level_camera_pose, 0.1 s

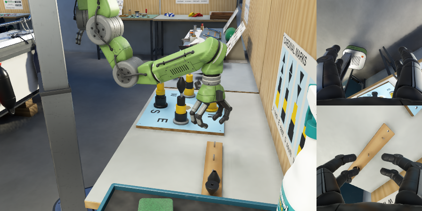R 174 460 890, 3 100 -4, 89 -1 46, 50, tips 19 -33 132, 18 33 132, -18 33 131, -18 -32 132. L -434 341 1811, 0 100 0, 81 0 59, 126, tips 18 74 147, 18 -74 147, -18 -74 147, -18 74 147. Base. Camera 598, -1 40 92, 100 1 0
R544615472503600496589499546050t500500500i500500500m500500500r500500500 L391585703500600500581500559126t500500500i500500500m500500500r500500500 B500500500

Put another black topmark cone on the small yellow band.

R543621460501600498594500533049 L392585703500600500581500559126
